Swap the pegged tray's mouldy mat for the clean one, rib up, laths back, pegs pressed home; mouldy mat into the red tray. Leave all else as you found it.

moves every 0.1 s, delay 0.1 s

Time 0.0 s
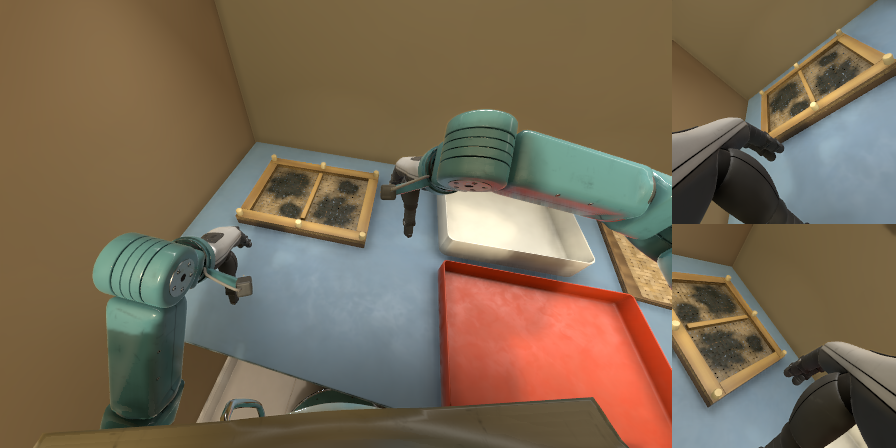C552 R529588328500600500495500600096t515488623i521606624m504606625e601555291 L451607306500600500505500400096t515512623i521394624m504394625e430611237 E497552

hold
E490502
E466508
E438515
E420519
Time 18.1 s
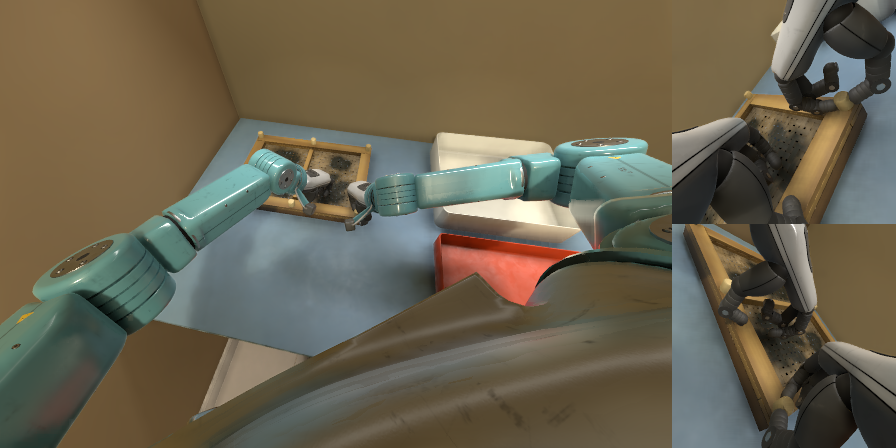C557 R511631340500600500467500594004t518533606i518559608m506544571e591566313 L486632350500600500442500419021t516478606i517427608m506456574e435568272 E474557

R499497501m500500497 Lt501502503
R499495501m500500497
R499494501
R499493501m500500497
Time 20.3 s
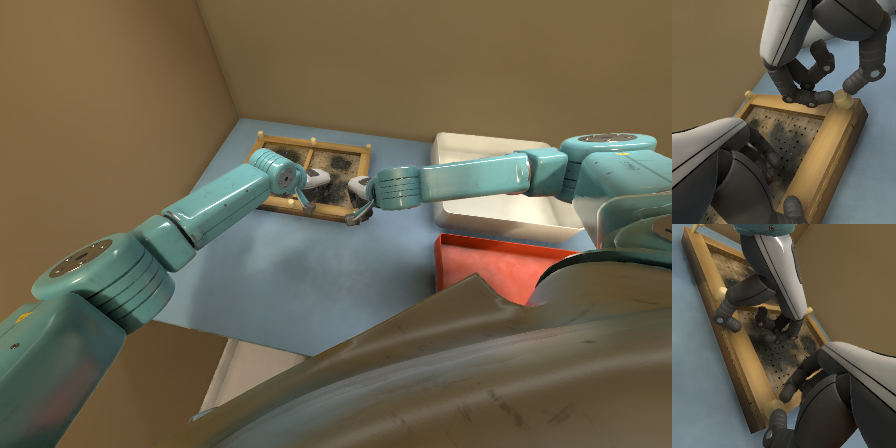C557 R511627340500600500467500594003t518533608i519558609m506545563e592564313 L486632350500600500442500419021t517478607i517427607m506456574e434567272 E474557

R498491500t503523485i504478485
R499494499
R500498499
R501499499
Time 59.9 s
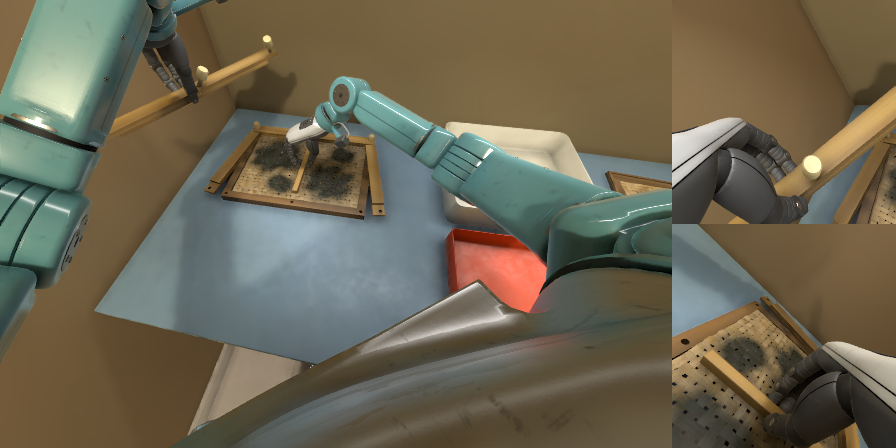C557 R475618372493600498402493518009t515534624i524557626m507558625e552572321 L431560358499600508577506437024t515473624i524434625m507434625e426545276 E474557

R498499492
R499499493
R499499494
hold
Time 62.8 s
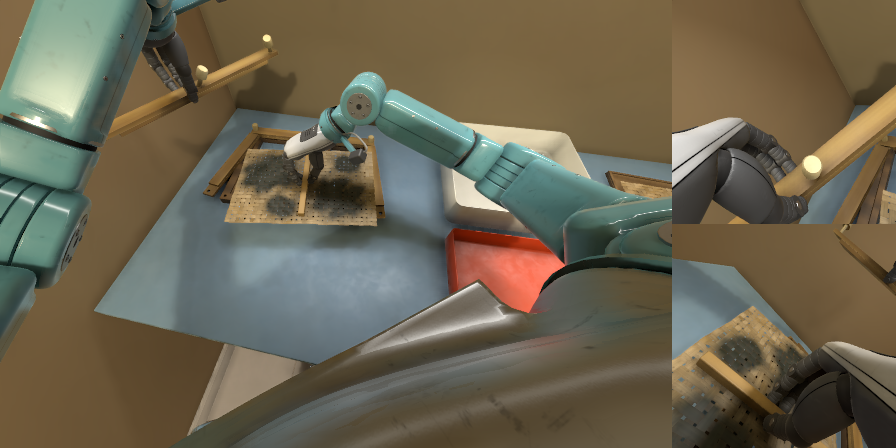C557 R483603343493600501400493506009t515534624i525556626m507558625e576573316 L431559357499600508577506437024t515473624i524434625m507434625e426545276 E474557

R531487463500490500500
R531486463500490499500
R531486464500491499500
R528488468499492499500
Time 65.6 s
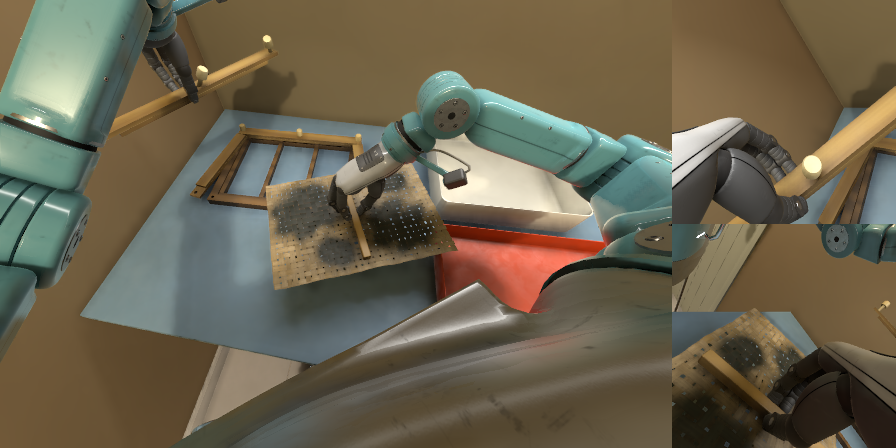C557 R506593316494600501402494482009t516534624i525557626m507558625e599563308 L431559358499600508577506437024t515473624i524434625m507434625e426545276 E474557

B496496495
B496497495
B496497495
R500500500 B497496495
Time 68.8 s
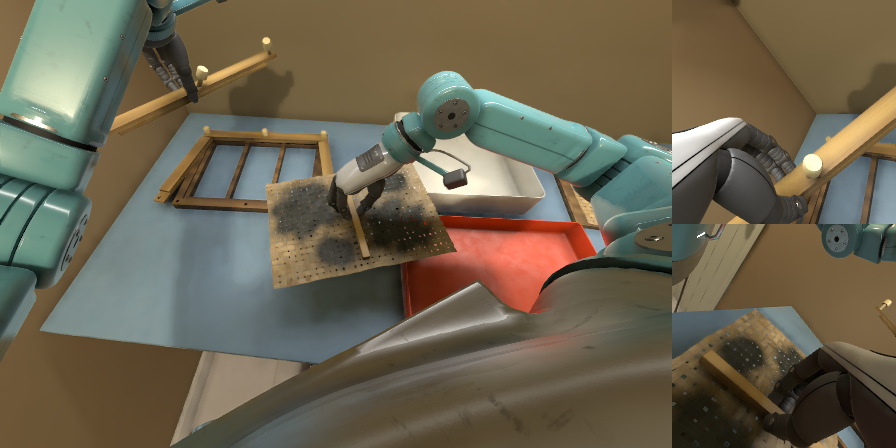C557 R506593316494600501402494482009t516534624i524557626m507558625e599563307 L431559357499600508577506437024t515472624i523434625m507434625e426545276 E474557

B498498497
Rt501513496 Lt501482494 B497497496
B497497496
B497497496
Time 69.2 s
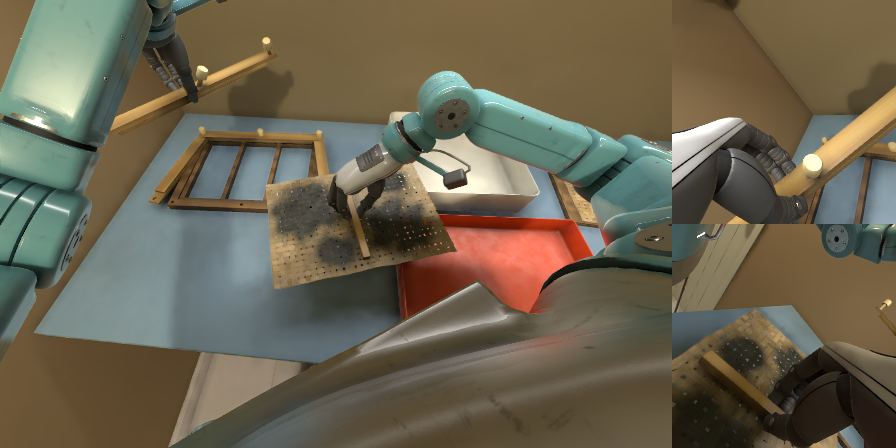C557 R506594316494600501402494482009t515534624i523557626m507558625e599563307 L431559357499600508577506437024t515473624i523434625m507434625e426545276 E474557

B497496496
B496496495
B496496495
B496497495
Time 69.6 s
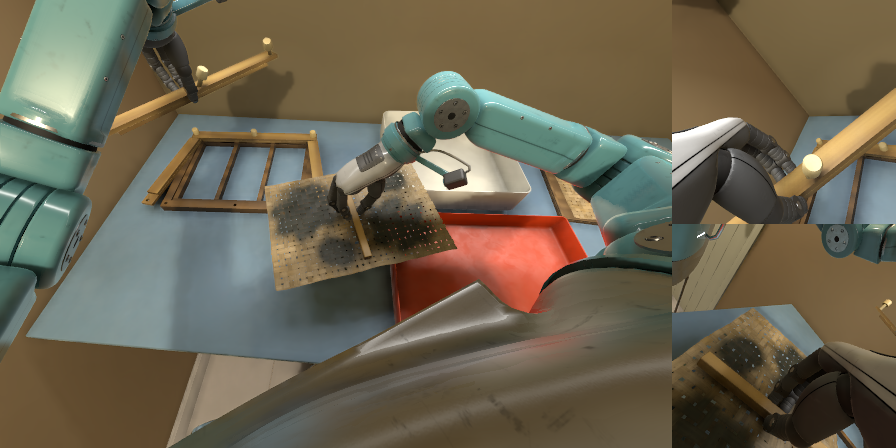C557 R506594316494600501402494482009t515534624i523557626m507558625e599563307 L431559357499600508577506437024t515473624i523434625m507434625e426545276 E474557

B497497495
B497496495
B496496496
B496496496
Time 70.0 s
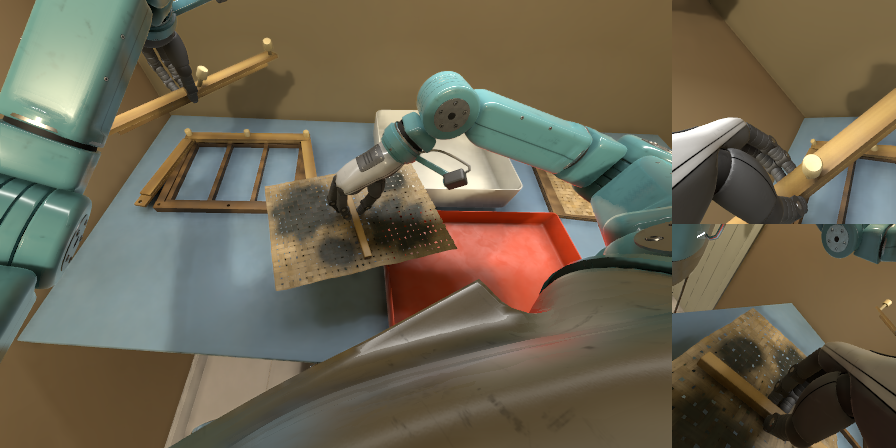C557 R506594316494600501402494482009t515534624i523557626m507558625e599563307 L431559357499600508577506437024t515473624i523434625m507434625e426545276 E474557

B496496495
B497496495
B497497495
B497497496
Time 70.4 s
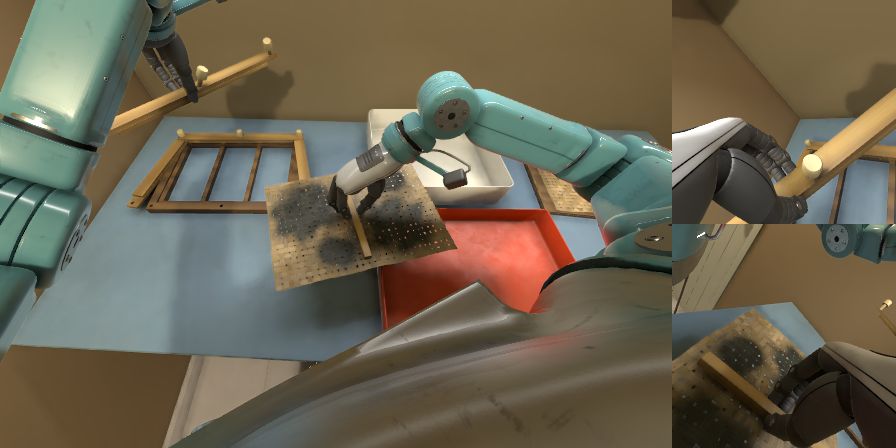C557 R506594316494600501402494482009t515534624i523557626m507558625e599563307 L431559357499600508577506437024t515473624i523434625m507434625e426545276 E474557

B496497496
B496497496
B497497496
B498497496
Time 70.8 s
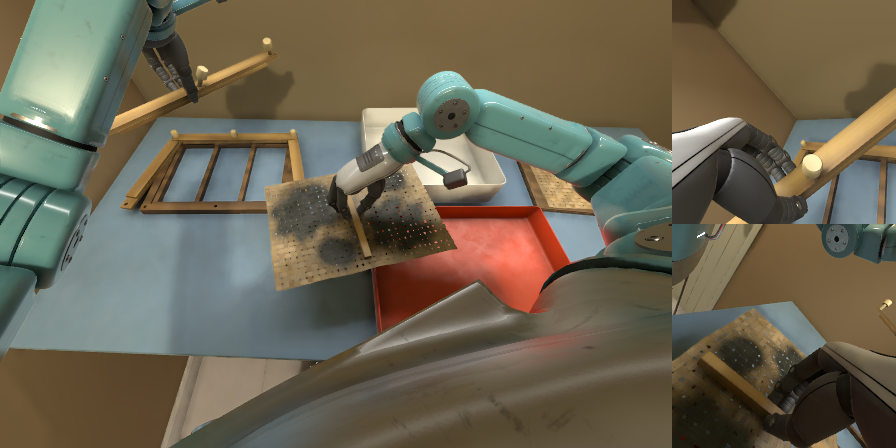C557 R506593316494600501402494482009t515534624i523557626m507558625e599563308 L431559358499600508577506437024t515473624i523434625m507434625e426545276 E474557

B498497497
B498498497
B498498497
B498498498
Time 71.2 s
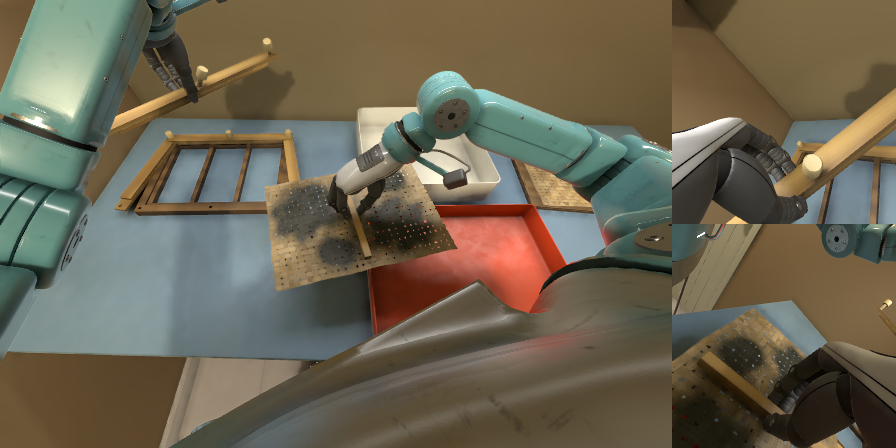C557 R506593316494600501402494482009t515534624i523557626m507558625e599563307 L431559358499600508577506437024t515473624i523434625m507434625e426545276 E474557

B498498499
B499499499
B499500498
hold
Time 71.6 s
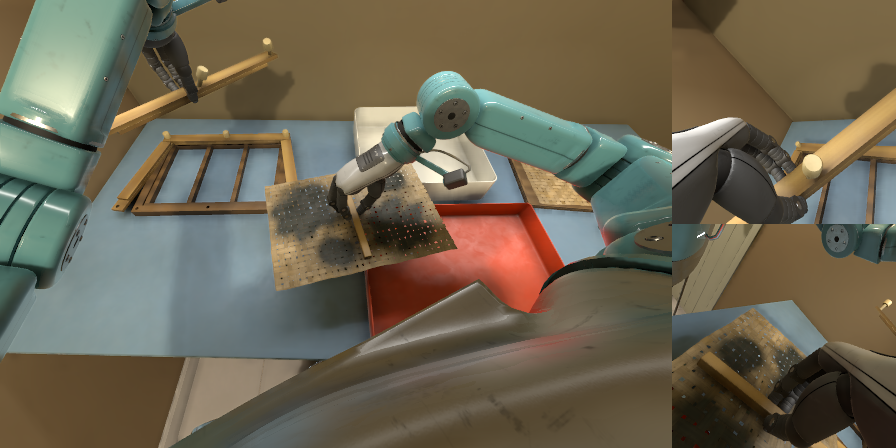C557 R506594316494600501402494482009t515534624i523557626m507558625e599563308 L431559357499600508577506437024t515473624i523434625m507434625e426545276 E474557

Rt503513496i499492497
hold
Lt500482495 B500499500
hold
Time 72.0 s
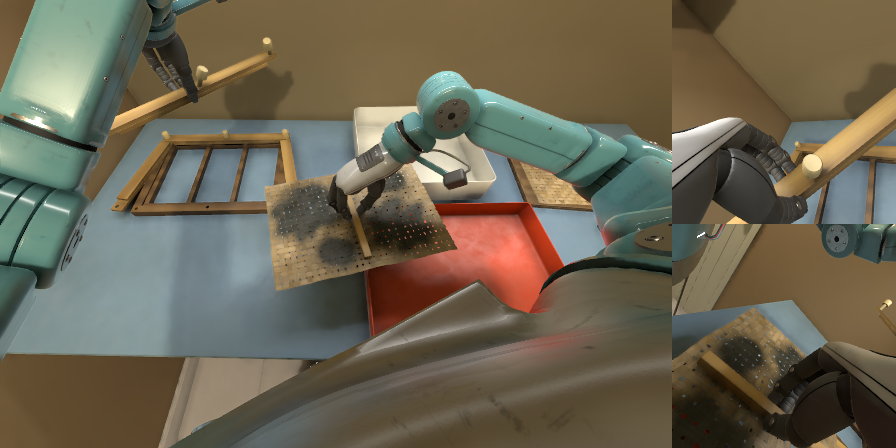C557 R506594316494600501402494482009t515534624i524557626m507558625e599563307 L431559357499600508577506437024t515473624i523434625m507434625e426545276 E474557

B499499499
B498498498
B498498498
B498498497
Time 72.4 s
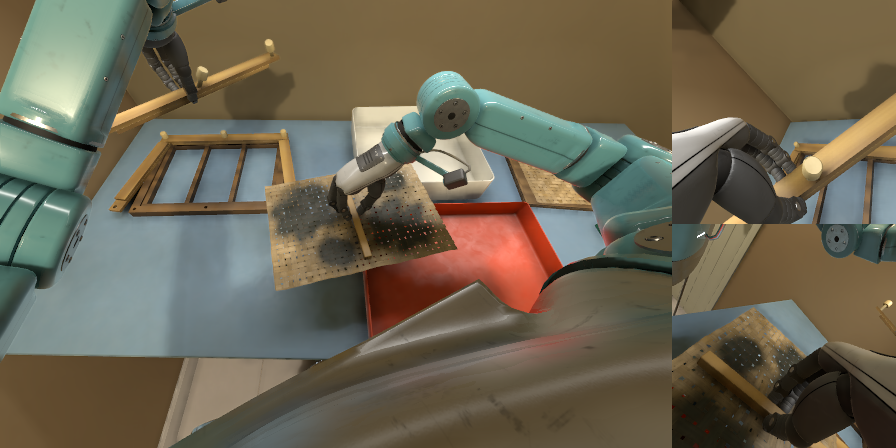C557 R506593316494600501402494482009t515534624i524557626m507558625e599563308 L431559357499600508577506437024t514473624i523434625m507434625e426545276 E474557

B498498497
B498498497
B498498497
B497497497
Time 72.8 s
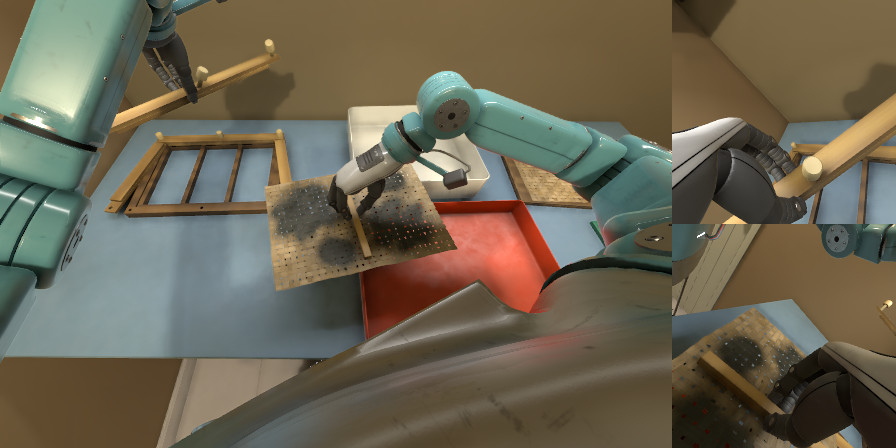C557 R506593316494600501402494482009t515534624i524557626m507558625e599563308 L431559357499600508577506437024t514473624i523434625m507434625e426545276 E474557

B497497496
B497497496
Lt503482495i500509497 B497497496
B497496496
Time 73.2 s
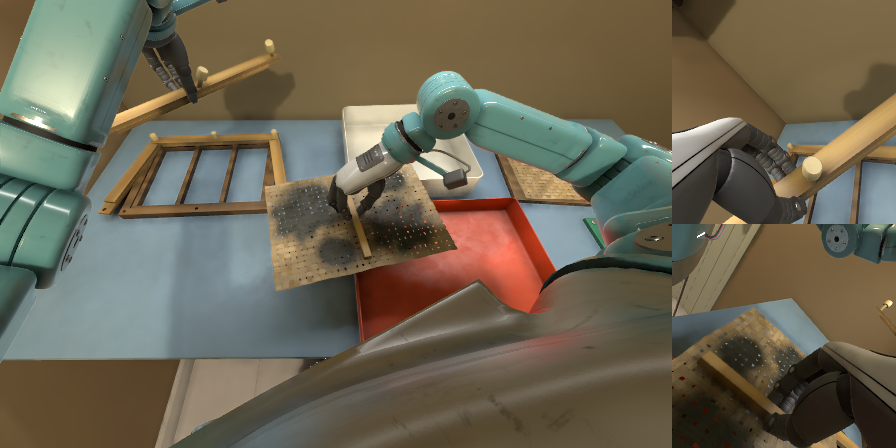C557 R506594316494600501402494482009t515534624i524557626m507558625e599563307 L431559357499600508577506437024t514473624i524434625m507434625e426545276 E474557

B496496495
B496497495
B496497495
B497496495
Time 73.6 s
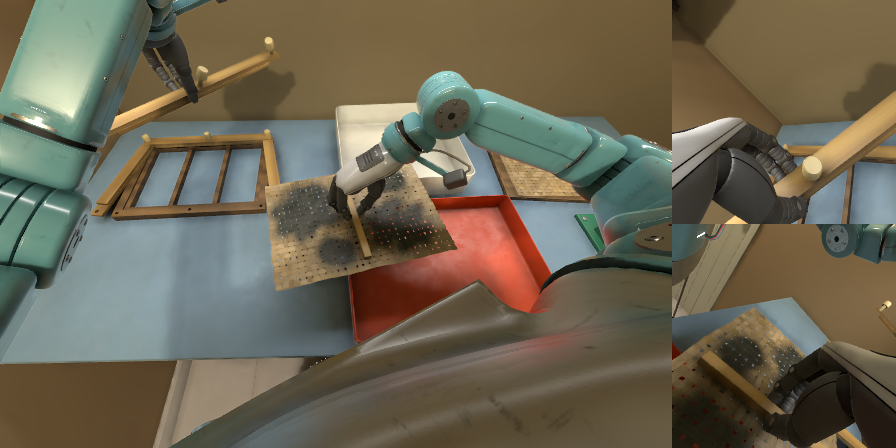C557 R506593316494600501402494482009t515534624i524557626m507558625e599563308 L431559358499600508577506437024t515473624i525435625m507434625e426545276 E474557

B497496495
B496496495
B496496495
B496496496
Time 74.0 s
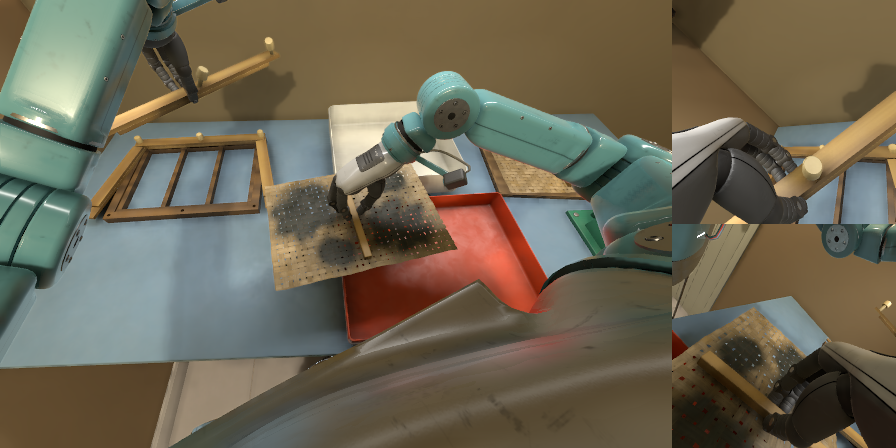C557 R506593316494600501402494482009t515534624i524557626m507558625e599563308 L431559358499600508577506437024t515473624i525435625m507434625e426545276 E474557

B496497496
B497497495
B497497495
B497496496
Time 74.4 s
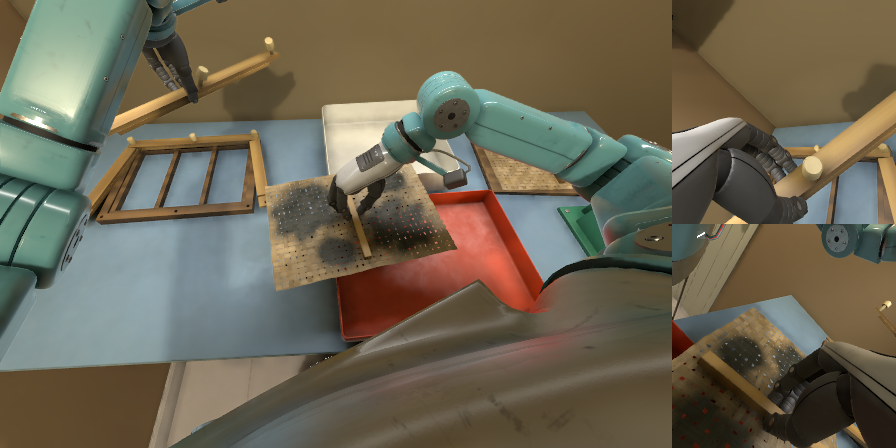C557 R506594316494600501402494482009t515534624i524557626m507558625e599563308 L431559357499600508577506437024t515473624i525435625m507434625e426545276 E474557

B497497496
B497497496
B497497497
B498497497
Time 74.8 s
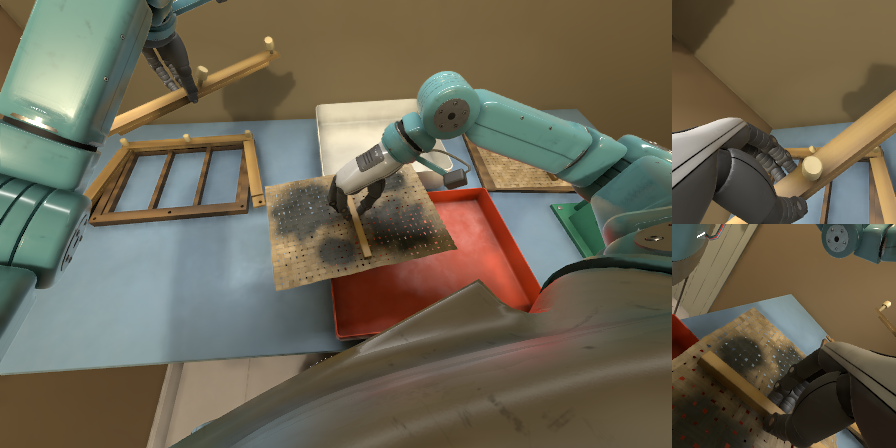C557 R506593316494600501402494482009t515534624i524557626m507558625e599563308 L431559358499600508577506437024t515473624i525435625m507434625e426545276 E474557

B498498497
B498498497
hold
B498499498
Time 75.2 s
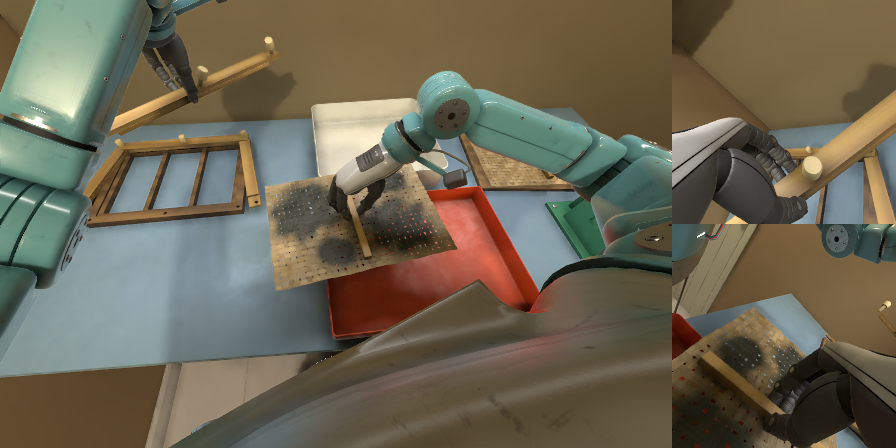C557 R506593316494600501402494482009t515534624i524557626m507558625e599563308 L431559358499600508577506437024t515473624i525435625m507434625e426545276 E474557

hold
Lt503482495 B499499499
hold
hold
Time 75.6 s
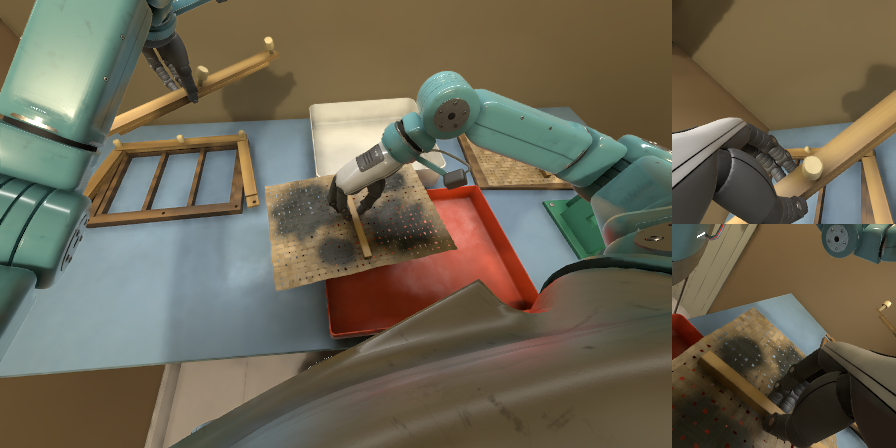C557 R506593316494600501402494482009t515534624i524557626m507558625e599563307 L431559357499600508577506437024t515473624i525434625m507434625e426545276 E474557

hold
B499499499
hold
B499499499
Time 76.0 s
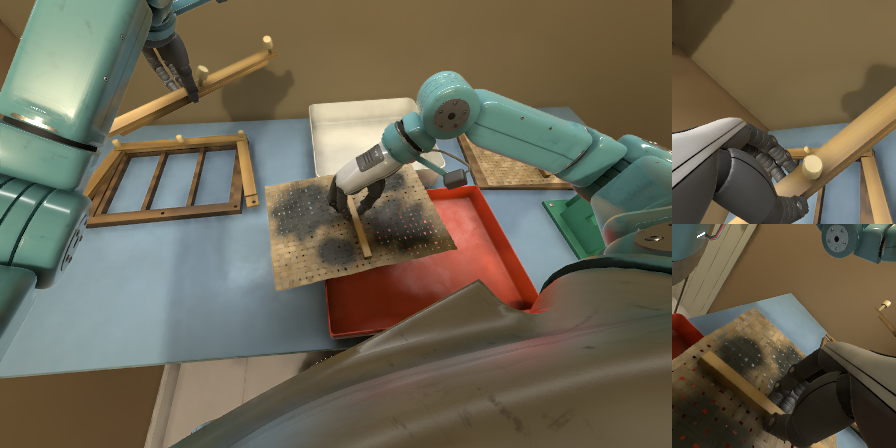C557 R506594316494600501402494482009t515534624i524557626m507558625e599563307 L431559357499600508577506437024t516473624i525434625m507434625e426545276 E474557

B499499498
B499499498
B498498498
B498498497
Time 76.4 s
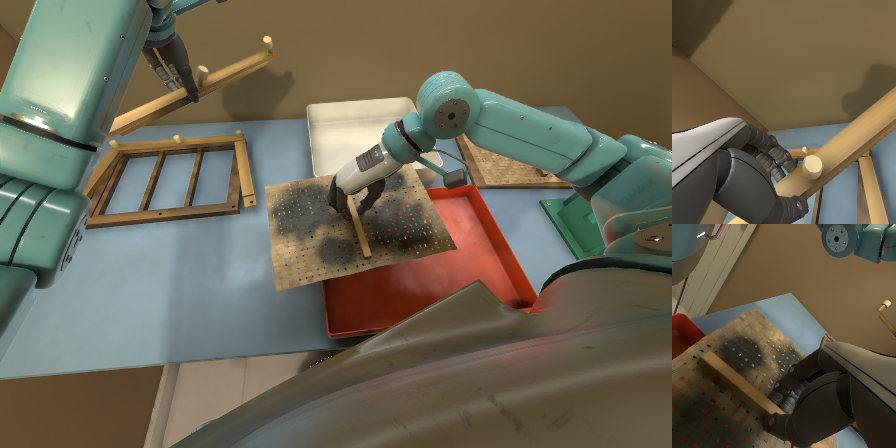C557 R506594316494600501402494482009t515534624i524557626m507558625e599563307 L431559357499600508577506437024t516473624i525434625m507434625e426545276 E474557

B498498497
B498497497
B497497497
B497497496
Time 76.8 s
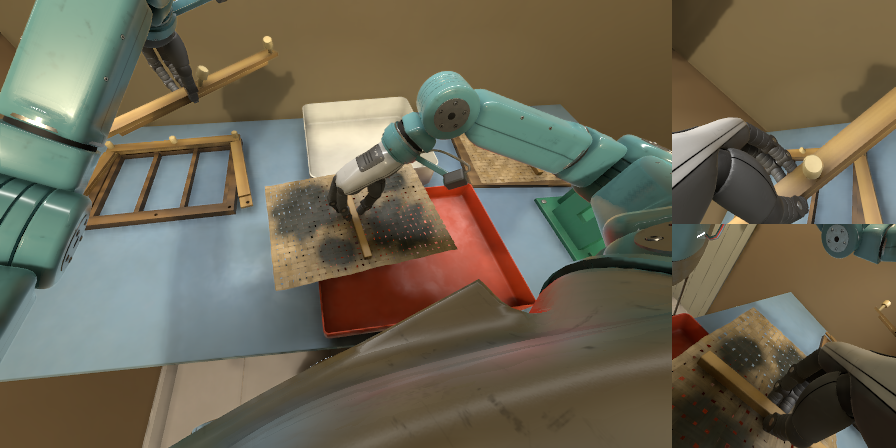C557 R506594316494600501402494482009t515534624i524557626m507558625e599563307 L431559357499600508577506437024t516473624i525434625m507434625e426545276 E474557

B497497496
B497497496
B497497495
B496496495
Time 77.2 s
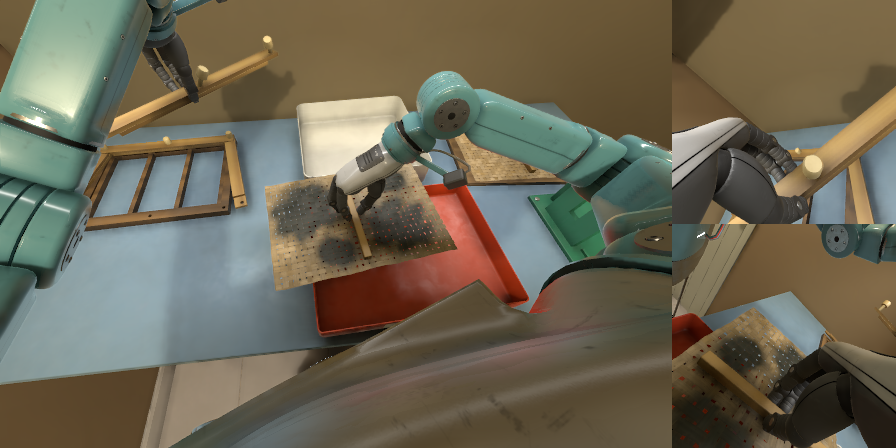C557 R506594316494600501402494482009t515534624i524557626m507558625e599563308 L431559357499600508577506437024t516473624i525434625m507434625e426545276 E474557

B496496495
B496496496
B496496496
B497496495
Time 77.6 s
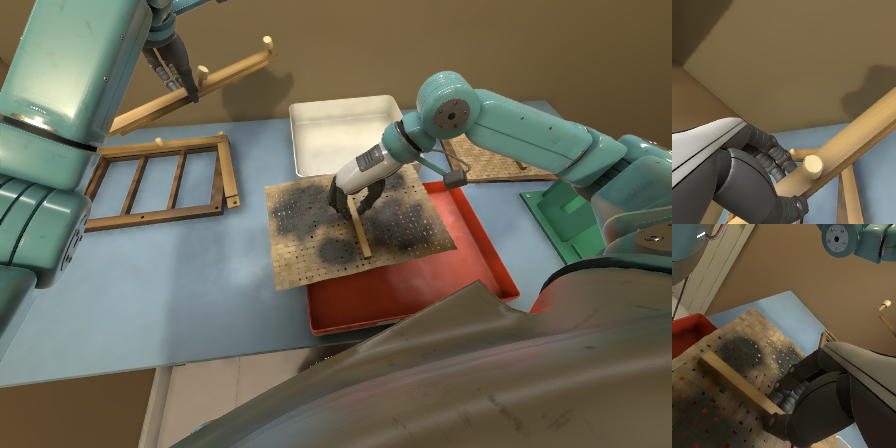C557 R506594316494600501402494482009t515534624i524557626m507558625e599563307 L431559357499600508577506437024t516473624i525434625m507434625e426545276 E474557

B497497495
B496497495
B496496495
B496496495
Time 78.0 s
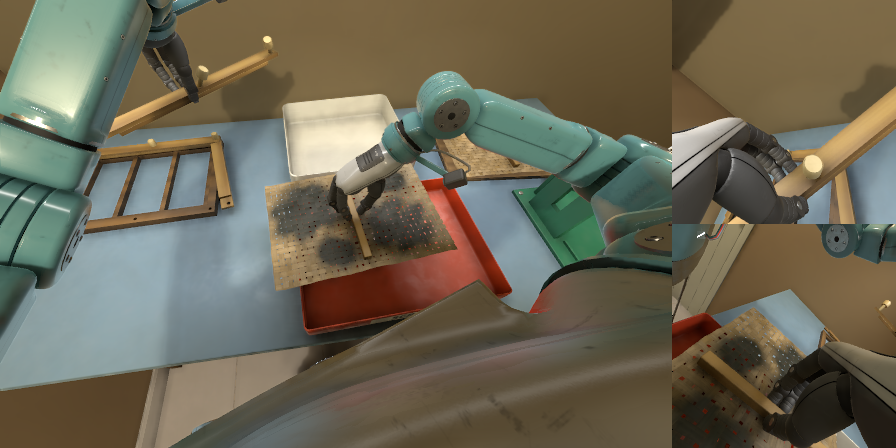C557 R506593316494600501402494482009t515534624i524557626m507558625e600563308 L431559358499600508577506437024t516473624i525434625m507434625e426545276 E474557

B497496495
B497497496
B497497496
B497497496
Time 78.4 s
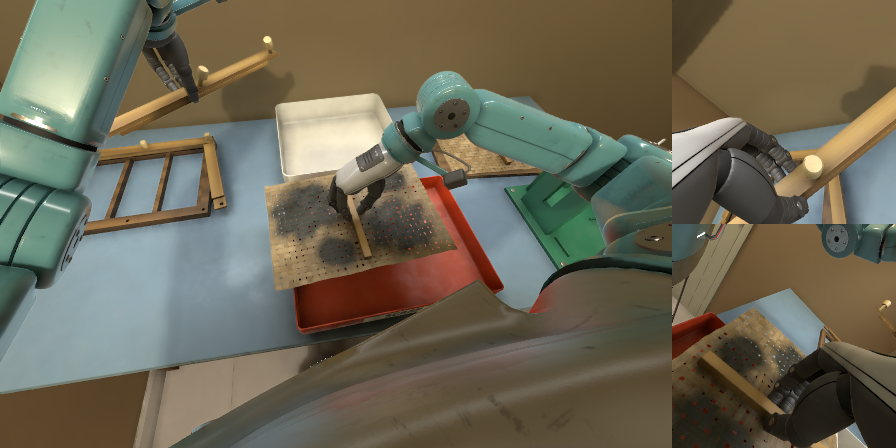C557 R506593316494600501402494482009t515534624i524557626m507558625e599563308 L431559358499600508577506437024t516473624i525434625m507434625e426545276 E474557

B497497496
B497497496
B497497497
B498498497
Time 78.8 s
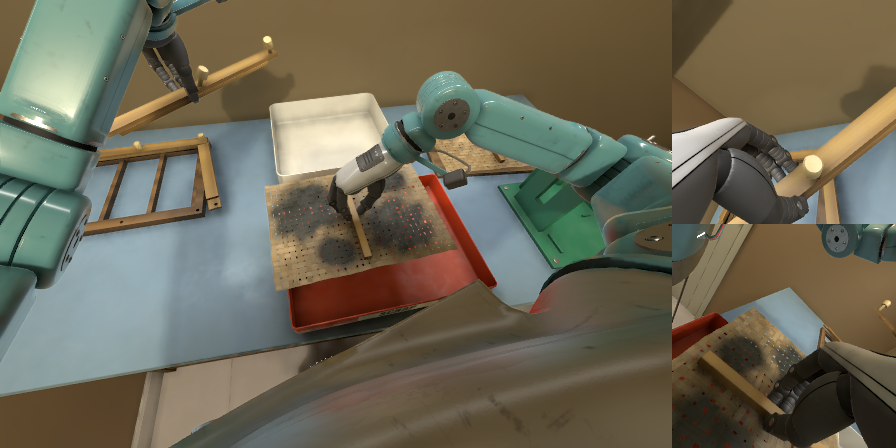C557 R506593316494600501402494482009t515534624i524557626m507558625e599563307 L431559357499600508577506437024t516473624i525434625m507434625e426545276 E474557

B498498497
B498498498
B498498498
hold
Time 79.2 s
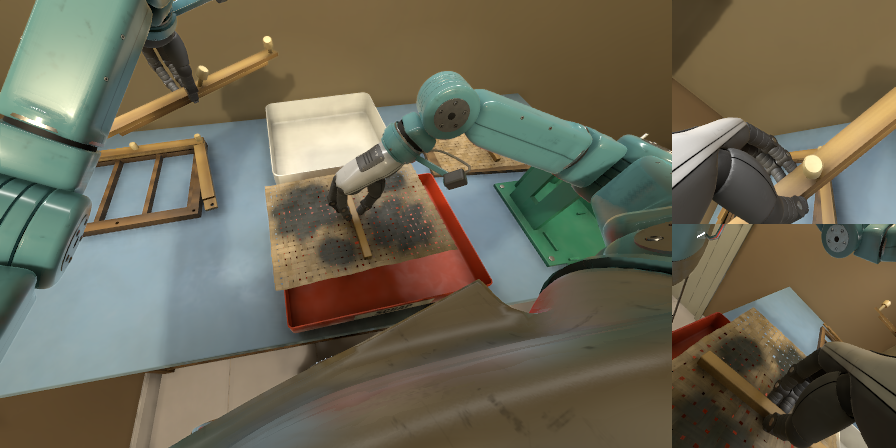C557 R506593316494600501402494482009t515534624i524557626m507558625e599563307 L431559357499600508577506437024t516473624i525434625m507434625e426545276 E474557

B499499499
hold
hold
B500500499
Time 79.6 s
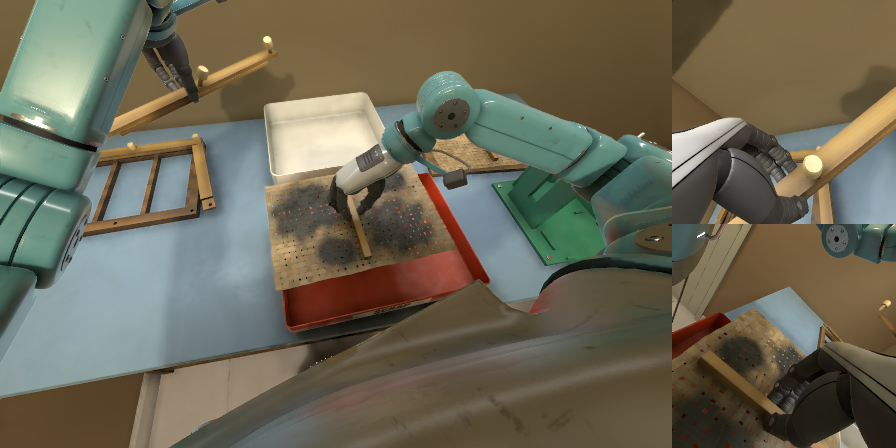C557 R506593316494600501402494482009t515534624i524557626m507558625e599563307 L431559357499600508577506437024t516473624i525434625m507434625e426545276 E474557

hold
B499499499
B498498498
B497498497
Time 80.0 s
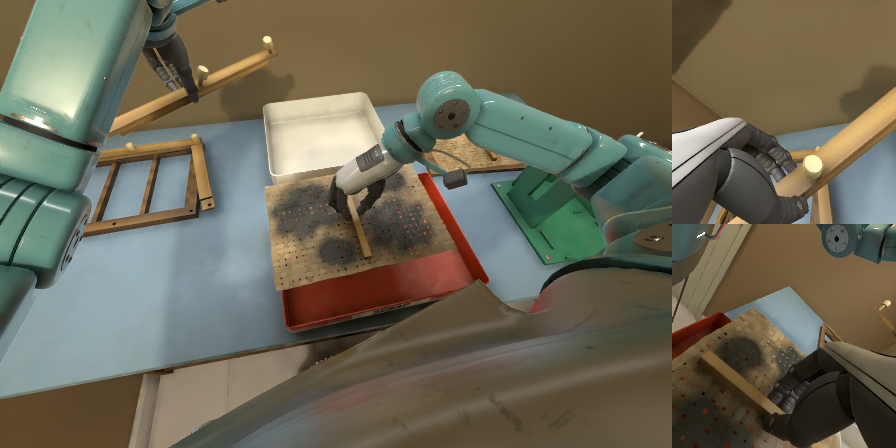C557 R506594316494600501402494482009t515534624i524557626m507558625e599563307 L431559357499600508577506437024t516473624i525434625m507434625e426545276 E474557

B497497496
B497497496
B497497496
B497496496
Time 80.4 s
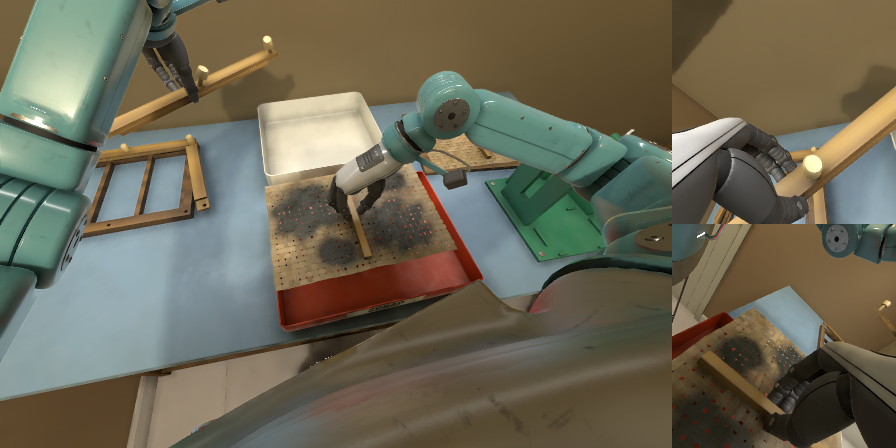C557 R506593316494600501402494482009t515534624i524557626m507558625e599563308 L431559357499600508577506437024t516473624i525434625m507434625e426545276 E474557

B497496495
B497497495
B497497496
B497497497
